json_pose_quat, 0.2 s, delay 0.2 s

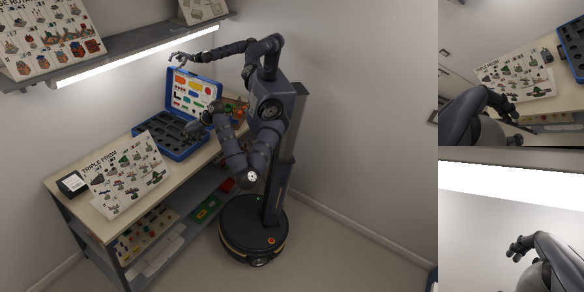R 517 -519 452, 75 2 -66, 54 -59 60, 54, tips 15 13 124, 24 82 126, 7 81 126, -10 40 66, -21 39 60. L 437 202 386, 0 0 -100, -94 34 0, 21, tips 15 -29 125, 24 -65 125, 7 -65 125, -10 -41 66, -21 -39 60. Base. Camera 484 1218 1192, -12 -76 -64, -99 14 2
{"right": {"position": [0.517, -0.519, 0.452], "rotation": [0.179, 0.810, 0.414, 0.374], "gripper": 0.054, "thumb": [0.015, 0.013, 0.124], "index": [0.024, 0.082, 0.126], "middle": [0.007, 0.081, 0.126], "ring": [-0.010, 0.040, 0.066], "little": [-0.021, 0.039, 0.060]}, "left": {"position": [0.437, 0.202, 0.386], "rotation": [0.001, 0.573, -0.820, -0.002], "gripper": 0.021, "thumb": [0.015, -0.029, 0.125], "index": [0.024, -0.065, 0.125], "middle": [0.007, -0.065, 0.125], "ring": [-0.010, -0.041, 0.066], "little": [-0.021, -0.039, 0.060]}, "base": [0.000, 0.000, 0.000]}

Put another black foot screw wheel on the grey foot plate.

{"left": {"gripper": 0.022, "thumb": [0.015, -0.028, 0.125], "index": [0.024, -0.066, 0.126], "little": [-0.022, -0.039, 0.059]}, "base": [0.000, 0.000, -0.022]}
